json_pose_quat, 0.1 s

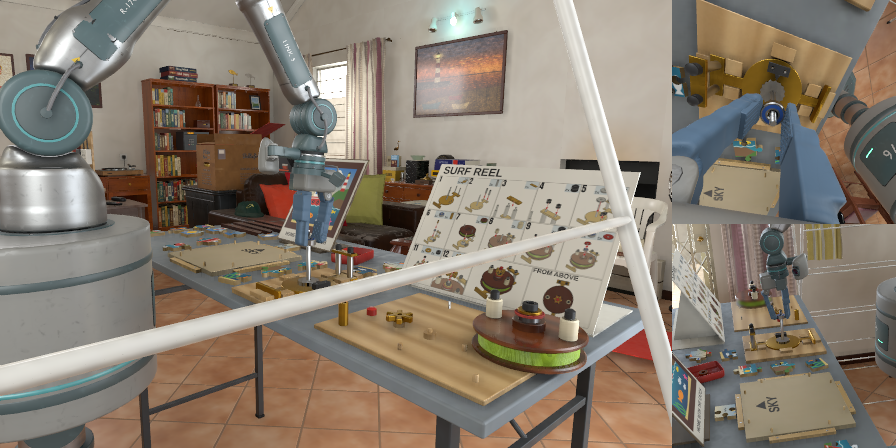R 472 -44 915, -10 -1 -100, -99 -8 10, 28. Base. Camera -56 -884 1111, 58 80 -16, 81 -59 1
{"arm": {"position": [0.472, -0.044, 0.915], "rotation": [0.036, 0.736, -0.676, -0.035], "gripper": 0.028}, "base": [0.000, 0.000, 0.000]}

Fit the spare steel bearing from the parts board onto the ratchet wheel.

{"arm": {"position": [0.473, -0.044, 0.880], "rotation": [0.034, 0.735, -0.676, -0.033], "gripper": 0.018}}
